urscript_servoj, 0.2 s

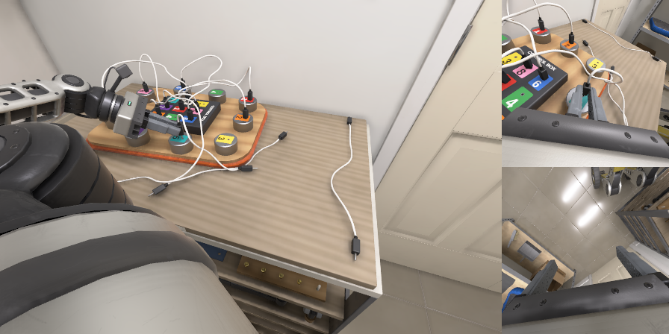R joints -6 116 28 105 -60 101 -154, 343 -381 292, 0 0 -100, 0 100 0, 110. L joints 95 128 -108 96 147 -58 94, 267 542 103, 75 -42 -52, -49 -87 0, 12. Torso joints 346. Base. Head 49 44. Camera 94 62 423, 48 55 -69, 75 -66 0
servoj([-0.1124, 2.0171, 0.4847, 1.8281, -1.0397, 1.7711, -2.6931]) # right
rq_move(0) # right
servoj([1.6599, 2.2388, -1.8778, 1.6793, 2.5574, -1.0116, 1.6374]) # left
rq_move(228) # left
set_torso([0.346])
set_base([0.000, 0.000, 0.0000])
set_head([0.8505, 0.7593])

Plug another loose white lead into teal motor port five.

servoj([-0.1125, 2.0181, 0.4853, 1.8285, -1.0390, 1.7709, -2.6923]) # right
servoj([1.6605, 2.2345, -1.8903, 1.6766, 2.5530, -1.0034, 1.6305]) # left
rq_move(255) # left
set_base([0.000, 0.000, -0.0003])
set_head([0.8488, 0.7593])
